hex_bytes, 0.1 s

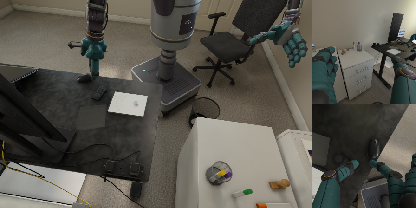R -357 687 724, -28 95 -10, -36 -2 93, 38, tips 0 -35 232, 37 164 207, 0 32 235, -37 164 206. L 667 500 749, -61 7 -79, -79 -1 61, 202, tips 0 120 232, 37 -117 234, 0 -117 234, -37 -117 234. Camera 1494, 3 81 59, 100 -4 0

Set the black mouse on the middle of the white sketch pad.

81A8318098057C2803B698007BF800800800800800845800800800800800800801800800800000800800800800800800800800800800800800
